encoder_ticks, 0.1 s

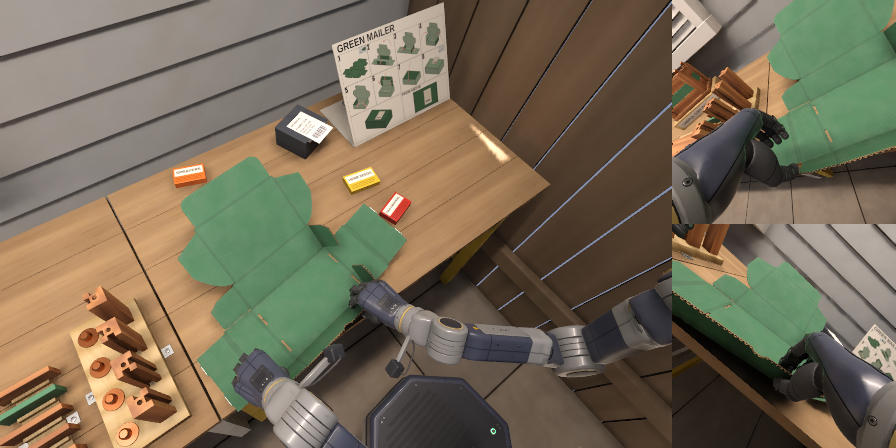R joints -64 8 17 92 -44 -57 51, 463 62 42, 36 4 -93, 93 10 37, 6, tips 15 35 125, 21 55 126, 4 58 125, -12 54 122, -28 55 110. L joints 45 16 -27 111 15 -88 0, 468 303 110, 2 -9 -100, -98 -18 0, 41, tips 15 -19 125, 21 -75 125, 4 -75 125, -13 -75 121, -27 -78 110. Torso joints 621. Base. Camera 330 335 896, 33 -39 -86, -67 -74 7
1316,2139,2236,3098,1542,1395,2627,6,15,35,125,21,55,126,4,58,125,-12,54,122,-28,55,110,2559,2227,1740,3311,2216,1050,2049,41,15,-19,125,21,-75,125,4,-75,125,-13,-75,121,-27,-78,110,621,0,0,2048

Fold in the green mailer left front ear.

1320,2147,2238,3096,1552,1389,2612,0,15,40,125,21,51,126,4,54,125,-12,51,122,-27,52,110,2559,2227,1740,3311,2217,1051,2049,41,15,-19,125,21,-75,125,4,-75,125,-13,-75,121,-27,-78,110,621,0,0,2048
